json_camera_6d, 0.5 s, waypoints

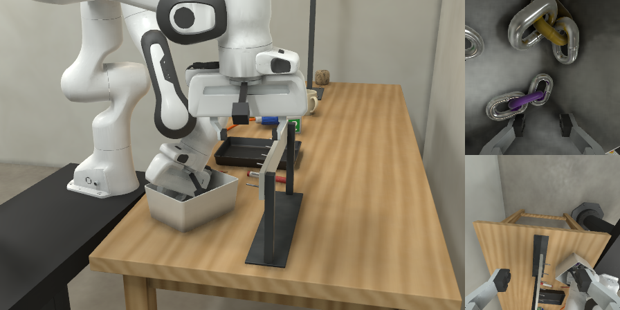R 29 -38 931, 6 92 38, -99 0 15, 80. L -170 119 1404, -48 88 6, -57 -26 -78, 42. Camera 639, -1 -94 -35
{"right": {"position": [0.029, -0.038, 0.931], "rotation": [-0.134, 0.385, -0.913, -0.989, -0.001, 0.145], "gripper": 0.080}, "left": {"position": [-0.170, 0.119, 1.404], "rotation": [0.666, 0.411, -0.623, -0.571, -0.256, -0.780], "gripper": 0.042}}

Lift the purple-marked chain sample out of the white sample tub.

{"right": {"position": [0.029, -0.038, 0.931], "rotation": [-0.134, 0.385, -0.913, -0.989, -0.001, 0.145], "gripper": 0.080}, "left": {"position": [-0.155, 0.125, 1.401], "rotation": [0.794, 0.375, -0.478, -0.460, -0.143, -0.876], "gripper": 0.042}}
